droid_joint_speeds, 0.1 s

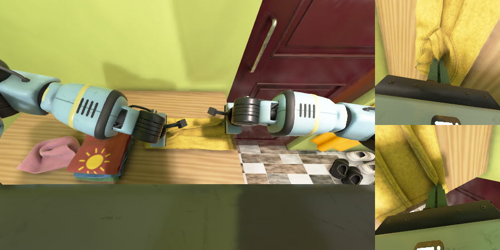R joints 102 43 -95 119 46 -78 -7, 505 -169 25, 46 -1 -89, 89 -1 47, 2. L joints 120 28 -115 126 51 -75 17, 450 98 34, 47 0 -88, -88 1 -47, 3. Torso joints 420. Base. Head 0 56. Camera 178 0 485, 56 0 -83, 0 -100 0

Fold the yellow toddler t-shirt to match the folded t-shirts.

[0.00, 0.00, 0.00, 0.00, 0.01, 0.00, 0.00, 0.83, 0.00, 0.00, 0.01, -0.01, 0.01, 0.01, -0.01, 0.84, 0.000, 0.000, 0.000, 0.00, 0.00, 0.00]
